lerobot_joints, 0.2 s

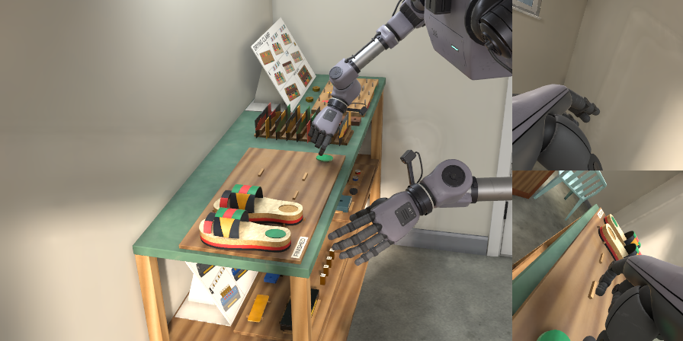R joints -38 60 93 121 -27 -116, 273 -488 68, 35 -11 -93, 48 88 8, 33, tips 16 13 111, 24 79 112, 5 44 74, -11 40 66, -27 37 60. L joints -36 16 127 -34 -29 113, 390 323 296, 76 -38 -53, -52 -84 -14, 96, tips 15 12 123, 26 -105 124, 5 -106 125, -16 -106 122, -40 -102 103. Torso joints 679. Base. Camera 658 1403 1010, -8 -88 -46, -99 12 -6
{"right_j1.pos": -37.9, "right_j2.pos": 60.2, "right_j3.pos": 92.7, "right_j4.pos": 121.3, "right_j5.pos": -27.4, "right_j6.pos": -115.9, "right_grip.pos": 35, "right_thumb_x.pos": 15.6, "right_thumb_y.pos": 13.3, "right_thumb_z.pos": 111.2, "right_index_x.pos": 23.8, "right_index_y.pos": 79.2, "right_index_z.pos": 112.1, "right_middle_x.pos": 5.0, "right_middle_y.pos": 43.6, "right_middle_z.pos": 74.5, "right_ring_x.pos": -11.3, "right_ring_y.pos": 39.7, "right_ring_z.pos": 66.3, "right_little_x.pos": -27.0, "right_little_y.pos": 37.3, "right_little_z.pos": 59.7, "left_j1.pos": -36.1, "left_j2.pos": 15.9, "left_j3.pos": 127.1, "left_j4.pos": -33.5, "left_j5.pos": -29.1, "left_j6.pos": 113.0, "left_grip.pos": 100, "left_thumb_x.pos": 15.0, "left_thumb_y.pos": 12.0, "left_thumb_z.pos": 123.1, "left_index_x.pos": 25.9, "left_index_y.pos": -105.4, "left_index_z.pos": 124.4, "left_middle_x.pos": 5.0, "left_middle_y.pos": -106.2, "left_middle_z.pos": 125.3, "left_ring_x.pos": -16.1, "left_ring_y.pos": -106.4, "left_ring_z.pos": 121.7, "left_little_x.pos": -39.7, "left_little_y.pos": -102.0, "left_little_z.pos": 103.2, "t1.pos": 679.3, "forward.pos": 0.0, "left.pos": 0.0, "turn_left.pos": 0.0}

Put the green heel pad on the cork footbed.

{"right_j1.pos": -35.3, "right_j2.pos": 57.7, "right_j3.pos": 85.4, "right_j4.pos": 122.8, "right_j5.pos": -30.8, "right_j6.pos": -119.4, "right_grip.pos": 35, "right_thumb_x.pos": 14.8, "right_thumb_y.pos": 13.1, "right_thumb_z.pos": 111.0, "right_index_x.pos": 23.4, "right_index_y.pos": 79.3, "right_index_z.pos": 112.0, "right_middle_x.pos": 5.0, "right_middle_y.pos": 43.6, "right_middle_z.pos": 74.6, "right_ring_x.pos": -11.4, "right_ring_y.pos": 39.7, "right_ring_z.pos": 66.4, "right_little_x.pos": -27.0, "right_little_y.pos": 37.3, "right_little_z.pos": 59.8, "left_j1.pos": -36.1, "left_j2.pos": 15.9, "left_j3.pos": 127.1, "left_j4.pos": -33.7, "left_j5.pos": -29.1, "left_j6.pos": 113.1, "left_grip.pos": 100, "left_thumb_x.pos": 15.0, "left_thumb_y.pos": 11.9, "left_thumb_z.pos": 123.1, "left_index_x.pos": 25.9, "left_index_y.pos": -105.4, "left_index_z.pos": 124.4, "left_middle_x.pos": 5.0, "left_middle_y.pos": -106.2, "left_middle_z.pos": 125.3, "left_ring_x.pos": -16.1, "left_ring_y.pos": -106.4, "left_ring_z.pos": 121.7, "left_little_x.pos": -39.7, "left_little_y.pos": -102.0, "left_little_z.pos": 103.2, "t1.pos": 679.3, "forward.pos": 0.1, "left.pos": 0.1, "turn_left.pos": 0.0}
